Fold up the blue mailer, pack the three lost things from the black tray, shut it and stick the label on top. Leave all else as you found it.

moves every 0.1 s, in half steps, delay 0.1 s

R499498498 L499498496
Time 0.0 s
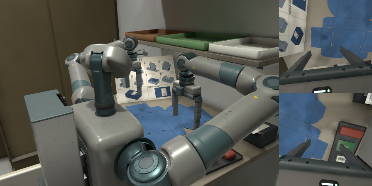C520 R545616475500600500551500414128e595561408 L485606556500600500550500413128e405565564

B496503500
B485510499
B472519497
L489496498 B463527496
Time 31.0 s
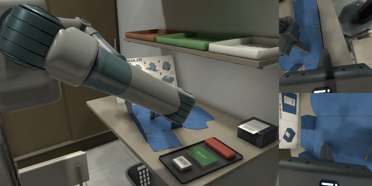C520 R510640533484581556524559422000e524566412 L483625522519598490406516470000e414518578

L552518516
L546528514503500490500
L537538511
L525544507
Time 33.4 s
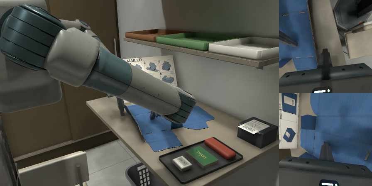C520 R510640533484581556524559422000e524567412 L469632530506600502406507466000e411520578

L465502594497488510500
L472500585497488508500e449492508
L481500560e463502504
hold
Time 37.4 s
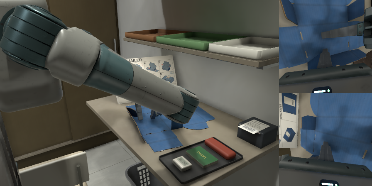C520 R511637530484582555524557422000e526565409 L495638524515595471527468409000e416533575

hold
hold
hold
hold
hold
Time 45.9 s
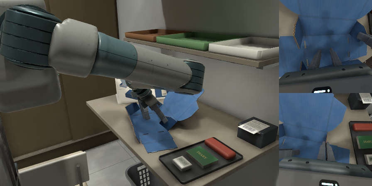C520 R524627497551585515528500404004e532547417 L503639527522594472527467410037e419534574

R467540494505496485500e474532517
R474540495504496490500e479532511
R480540497e483528505
R487538499e487522501
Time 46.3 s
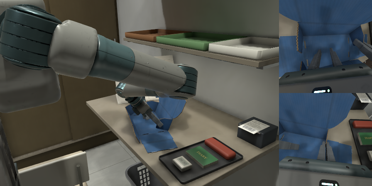C520 R519631495559579517528500404004e528552420 L503639527522593472527467410037e419534573

R489536500
R492526501
R494516502
hold
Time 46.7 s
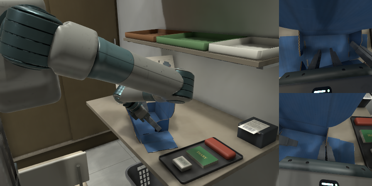C520 R517636495560578518529500404003e526555420 L503639528522594472527467410037e419534574

hold
hold
L498490501507500486500
L495466504517500474500
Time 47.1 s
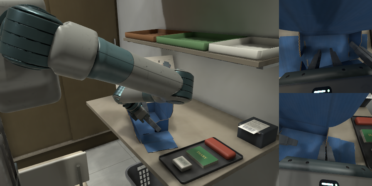C520 R517637495560578518529500404003e526556420 L503639528522594472527467409038e418534574

L493444509524500464500
L490428513525500462500
L490424523527498461500
L490430534528498463500
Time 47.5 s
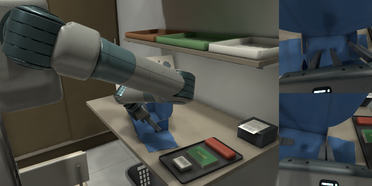C520 R517638496559579518530500404003e526556420 L502631530539591484521474406038e407532577

L492438544528498463500
L494446550528498463500
L496462553527496461500
L496476553527494461500e431530495
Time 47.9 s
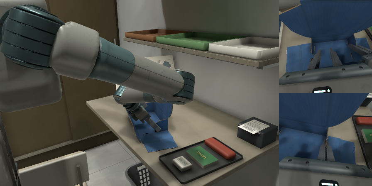C520 R517637495559579518530500405003e526556420 L501621537557582498518485403038e394533579

L495488556527492461500
L496496553527492461500
L497514546523494467500
R499500498500500500508 L498532538519494473500
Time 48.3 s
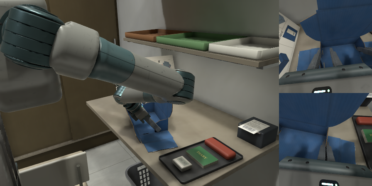C520 R517637495559579518530500405003e526556420 L501620545571570510520494402038e386538578

L500548522512496482500
L502556504
L501542497
hold
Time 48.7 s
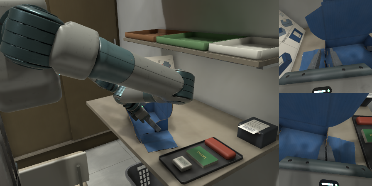C520 R517637495559579518530500404003e526556420 L501626550578560517522499402038e381546575

L500506496502500499500
hold
hold
L499498498
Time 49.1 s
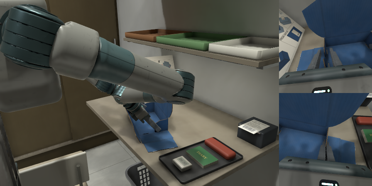C520 R517637495559579518530500405002e526556420 L501629550579559518522500403038e382549574

L499498498500500500496
hold
L499498498500500500496
hold
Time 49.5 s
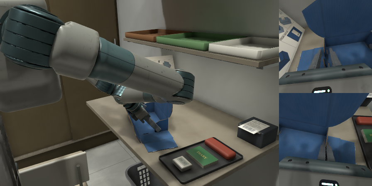C520 R517637495559579518530500404002e526556420 L501629550579559518522500403030e382549574

L499498498500500500496
hold
L499498498500500500496
hold
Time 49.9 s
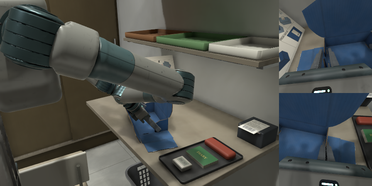C520 R517637495559579518530500404002e526556420 L501629550579559518522500403022e382549574

L499498498500500500496
hold
L498498496500500500496
hold
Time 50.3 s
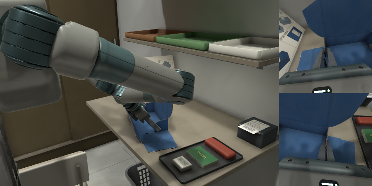C520 R517637495559579518530500404002e526556420 L501629550579559518522500403014e382549574

L498498496502500499496
hold
L501498497500500500497
L501498497500500500500
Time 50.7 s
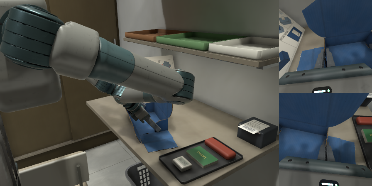C520 R517637495559579518530500404002e526556420 L501629550579559518522500403003e382549574

L501498497500500500497
hold
L502504499501500502500
L506514500500500504500e522498502
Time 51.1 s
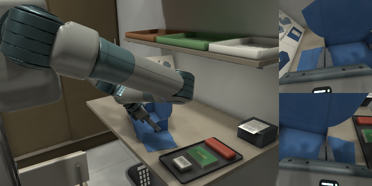C520 R517637496559579519530500405003e526556420 L501629550579559518522500403002e382549573

L513526499499500507500
L515538500498500512506
L515548500497498514500
L520558501498498516500
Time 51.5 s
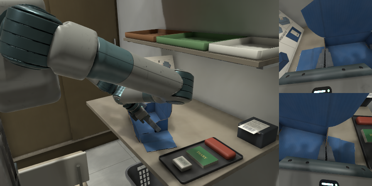C520 R517638495559579518530500405003e526556420 L503632550577562516521500402003e386548574

L520554501496498512500
L517550500497498514500
L514542498
L507534497
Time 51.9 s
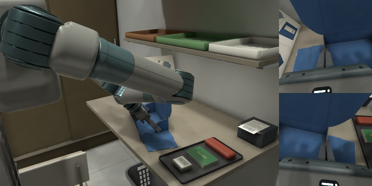C520 R517638495559579518529499404003e526556420 L506637550573566515521500402003e390549574

hold
L501518497501498502500
hold
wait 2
R497498499502498499517 L501512497501498502490
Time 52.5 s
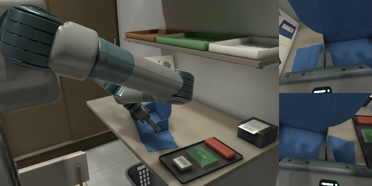C520 R517638495559579518529500404003e526556420 L506639550572568515521500402003e392550573

R493494499501500502500 L499508498
R468482489497506510500
R440466481495512519500
R423446469491514532500e506488500
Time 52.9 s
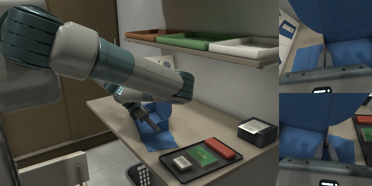C520 R514636495557581517528500404020e526556420 L506639551572567516522500402002e392550573

R420430457490514539500e519478488
R431420446489508543500e534470471
R436422438488504546500
R426442429490502545500
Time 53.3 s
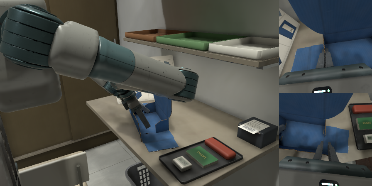C520 R502626488540591509522500402020e528553418 L506639551572567516522500402002e392550573

R412472428491500541500
R418522441492500538500
R440556458492500533500e493544462
R465558477
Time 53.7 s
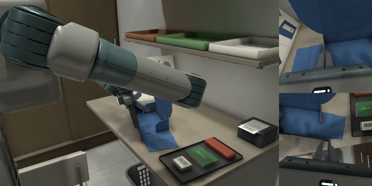C520 R488624478516599504522501402020e531557409 L506639551572567516522500402002e392550573

R485536489496500512500
R493514494498500505500
hold
R499500498
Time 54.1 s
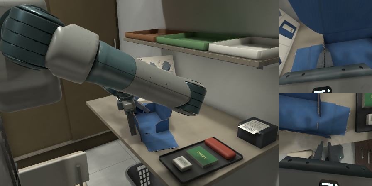C520 R486629476510599502522500402020e531559408 L506639551572567516522500402002e392550573

hold
R502510499501500502480
R506528498500500504500
R507544501499500507500
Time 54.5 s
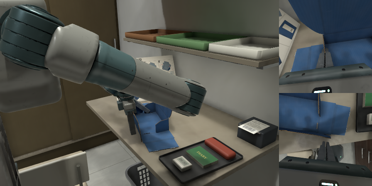C520 R486630476510599502522500402000e531559408 L506639551572567516522500402002e392550573

R507550508
R518542508500498504500
R539526501
R559512496502500504500
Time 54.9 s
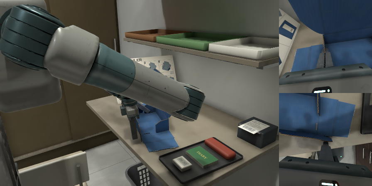C520 R488637478507600501522500402000e529563406 L506639551572567516522500402002e392550573

R569502500
R569500511500500504500e519476488
R565498528
R559498545499500503500
